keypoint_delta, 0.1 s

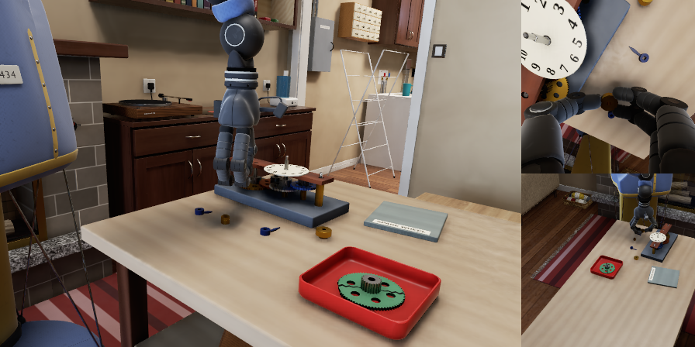R -32 210 719, 1 100 0, -21 0 -98, 15, tips 0 -21 158, 15 16 160, -15 17 160. Camera 278, 1 26 97, 100 -4 0

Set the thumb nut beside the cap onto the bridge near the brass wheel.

R498482548490499486511499515t500506497i500496498m500494497
